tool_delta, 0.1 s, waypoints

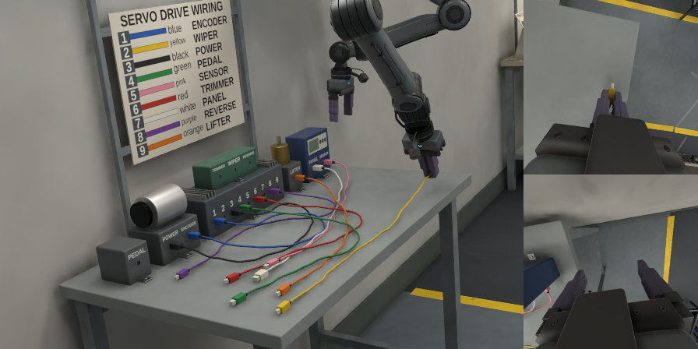R 213 454 2280, -8 100 4, 54 1 84, 94. L 391 533 1784, 24 91 34, 81 0 -58, 11. Base. Camera 1411, -3 27 96, 99 11 0

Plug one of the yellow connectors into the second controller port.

R500500500500500498500 L506445465507500486489 B500500500
